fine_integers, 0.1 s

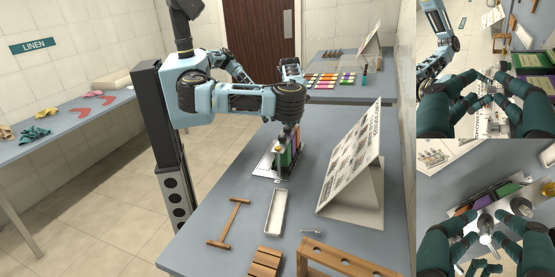R 422 -22 201, 0 0 -100, -85 -53 0, 23, tips 19 -19 131, 19 21 131, -19 19 131, -19 -20 131. L 358 66 204, 3 -100 1, 2 0 -100, 24, tips 19 20 131, 19 -20 131, -19 -20 131, -19 20 131. Base. Camera 153 -1004 686, -7 89 -46, 99 -1 -17
42160,-2166,20098,-27414,15299,14,2314,1861,-1878,13122,1857,2056,13114,-1857,1940,13113,-1857,-1992,13098,35783,6563,20448,-127,21890,-22006,2372,1857,2012,13088,1857,-1979,13125,-1857,-1979,13116,-1857,1970,13092,0,0,0

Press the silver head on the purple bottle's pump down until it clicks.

42174,-2171,20095,-27410,15299,15,1496,1861,-1378,13123,1857,1556,13114,-1857,1440,13114,-1857,-1492,13098,35800,6549,20437,-127,21894,-22002,2364,1857,1931,13088,1857,-1990,13120,-1857,-2017,13126,-1857,1981,13087,-7,17,-2
